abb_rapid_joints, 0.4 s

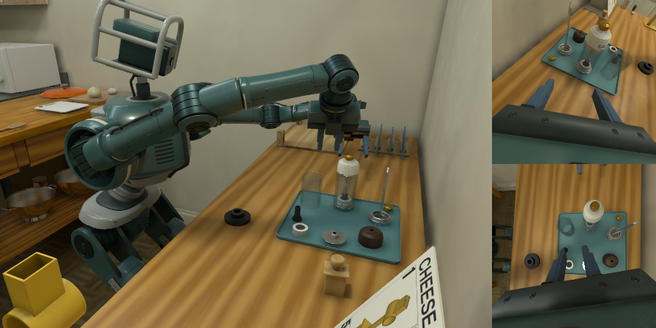R joints 119 -1 -119 32 -24 92 -72, 565 15 236, -12 45 -89, 97 25 0, 30. L joints 74 49 -51 59 117 -84 115, 599 297 120, 24 -78 -58, -96 -30 1, 73. Torso joints 257. Base. Camera 702 -816 528, -36 85 -39, 92 39 0
T_ROB_R: MoveAbsJ [119.0,-0.8,-119.1,32.3,-24.0,92.5,-72.2], vmax, fine, tool0;
T_ROB_R: g_MoveTo 29.6;
T_ROB_L: MoveAbsJ [73.8,49.3,-51.4,58.8,117.1,-84.3,115.1], vmax, fine, tool0;
T_ROB_L: g_MoveTo 73.0;
Set_torso [257.4];
Set_base [0.0,0.0,0.0];

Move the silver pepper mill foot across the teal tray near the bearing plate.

T_ROB_R: MoveAbsJ [118.1,2.3,-121.5,42.9,-23.4,58.3,-41.6], vmax, fine, tool0;
T_ROB_L: MoveAbsJ [73.8,49.4,-51.3,59.0,117.0,-84.2,115.3], vmax, fine, tool0;
Set_base [0.1,0.0,0.0];
